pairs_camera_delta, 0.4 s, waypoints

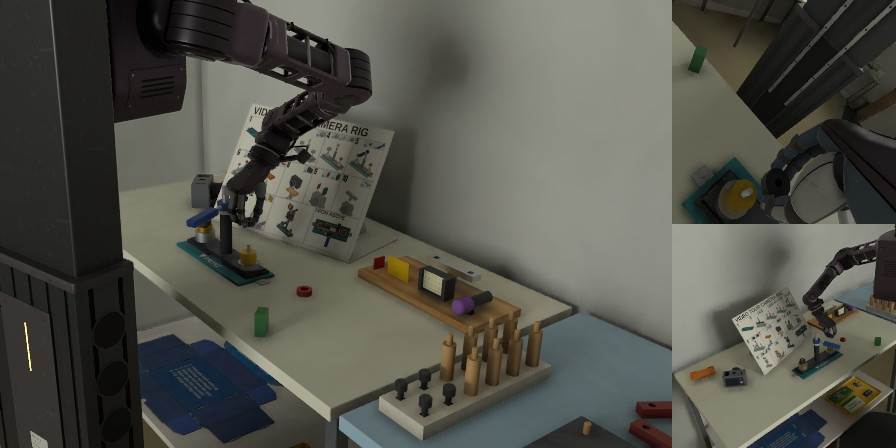R -177 -10 1520, -4 94 34, -68 23 -70, 21, tips 13 23 104, 20 56 105, 5 56 105, -9 36 47, -18 35 43. Base. Camera 636, 3 -94 -34

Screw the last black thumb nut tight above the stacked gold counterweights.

position x=+1 y=+30 z=+5 rotation rx=+0.2 ry=-5.2 rz=-1.8 grip=-15 thumb thumb_x=+2 thumb_y=+14 thumb_z=-4 index index_x=-2 index_y=-9 index_z=-2 middle middle_x=+0 middle_y=-6 middle_z=-2 ring ring_x=+0 ring_y=+0 ring_z=+0 little little_x=+1 little_y=-1 little_z=+1 | base forward=+0 left=+0 turn_left=+0.0
